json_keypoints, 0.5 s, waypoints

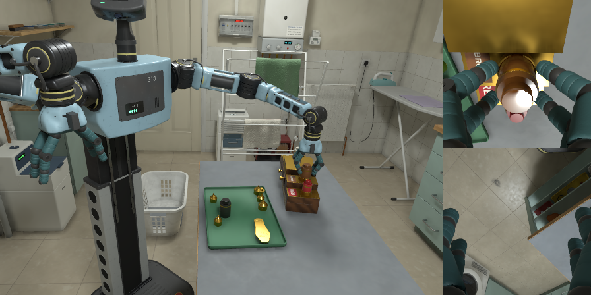R 327 -372 393, 0 0 -100, 0 100 0, 112, tips 19 -66 131, 19 66 131, -19 66 131, -19 -66 131. L 564 418 141, 0 0 -100, 85 52 0, 37, tips 19 27 131, 19 -26 131, -19 -26 131, -19 26 131. Base. Camera 936 -655 707, -54 74 -41, 80 60 4
{"right": {"points": [327.9, -372.3, 512.8, 327.5, -438.0, 392.7, 327.5, -306.3, 392.9], "thumb": [18.6, -65.8, 131.2], "index": [18.6, 65.7, 131.2], "middle": [-18.6, 65.7, 131.2], "ring": [-18.6, -65.7, 131.2]}, "left": {"points": [564.2, 417.6, 261.3, 588.6, 432.4, 141.3, 540.2, 402.9, 141.2], "thumb": [19.1, 26.6, 130.6], "index": [18.6, -26.3, 130.8], "middle": [-18.6, -26.2, 130.7], "ring": [-18.6, 26.0, 131.0]}, "base": [0.0, 0.0, 0.000]}

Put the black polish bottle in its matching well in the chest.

{"right": {"points": [327.6, -372.2, 513.0, 327.4, -437.9, 392.9, 327.4, -306.2, 393.1]}, "left": {"points": [564.0, 416.7, 280.4, 591.0, 433.1, 160.5, 537.5, 400.5, 160.4], "thumb": [19.1, 30.1, 130.5], "index": [18.6, -29.4, 130.7], "middle": [-18.6, -29.8, 130.7], "ring": [-18.6, 30.3, 130.8]}}
